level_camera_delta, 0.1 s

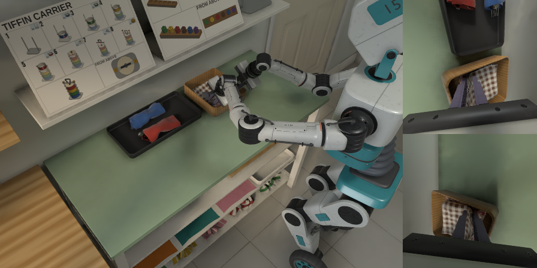R 153 1116 1315, -45 84 30, 55 52 -65, 18. L 57 1117 1232, -21 84 51, -56 -53 64, 18. Base. Camera 1942, 0 74 67, 100 0 0

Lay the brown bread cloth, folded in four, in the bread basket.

R505493494499500499500 L505493495499500499501 B500500500
